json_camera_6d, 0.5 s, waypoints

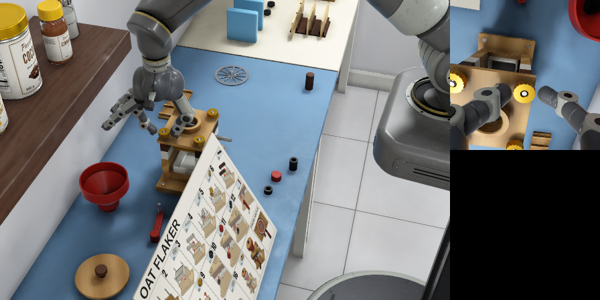R -143 -51 1431, 1 74 68, -98 -12 15, 30, tips 0 -28 176, 30 125 157, 0 26 178, -30 125 157. Base. Camera 1098, -1 -74 -67
{"arm": {"position": [-0.143, -0.051, 1.431], "rotation": [-0.193, 0.665, -0.721, -0.981, -0.124, 0.148], "gripper": 0.030, "thumb": [0.000, -0.028, 0.176], "index": [0.030, 0.125, 0.157], "middle": [0.000, 0.026, 0.178], "ring": [-0.030, 0.125, 0.157]}, "base": [0.000, 0.000, 0.000]}

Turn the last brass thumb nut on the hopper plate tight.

{"arm": {"position": [-0.143, -0.051, 1.431], "rotation": [0.794, 0.408, -0.452, -0.608, 0.539, -0.583], "gripper": 0.030, "thumb": [0.000, -0.027, 0.175], "index": [0.030, 0.125, 0.157], "middle": [0.000, 0.025, 0.178], "ring": [-0.030, 0.125, 0.157]}, "base": [0.000, 0.000, 0.001]}
